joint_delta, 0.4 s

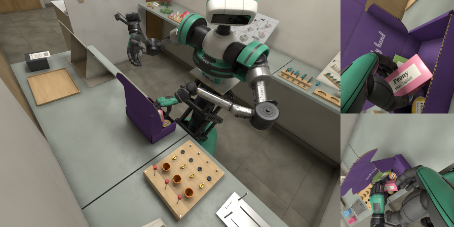R joints 33 46 8 123 89 -98 122, 445 -186 1111, 11 97 -20, 45 -23 -86, 60, tips 15 10 124, 21 84 125, 4 85 125, -12 85 122, -27 87 109. L joints 78 48 -89 126 19 -60 47, 495 40 908, 43 9 -90, -70 66 -27, 52, tips 16 -14 125, 20 -81 125, 3 -80 125, -12 -80 121, -27 -76 109. Torso joints 238. Base. Camera 903 476 1574, -51 -45 -73, -74 67 11

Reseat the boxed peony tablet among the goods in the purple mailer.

R501500499501500500502501t500500500i500500500m500500500r500500500l500500500 L561590550595649482445485t502462490i500523496m501514497r500505500l500502500 B500500500
